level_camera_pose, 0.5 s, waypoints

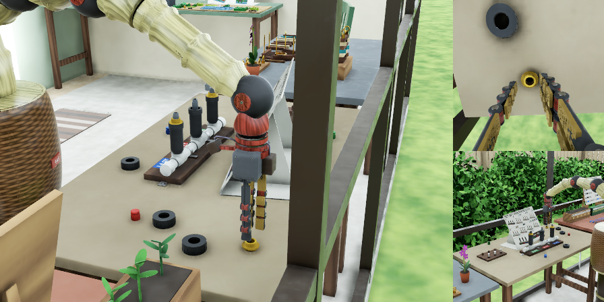R 45 576 983, 0 100 0, 35 0 94, 41. Base. Camera 633, 0 38 92, 100 1 0
R511644496500600500535500594041 B500500500

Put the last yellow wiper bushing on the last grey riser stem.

R511650496500600500535500594041
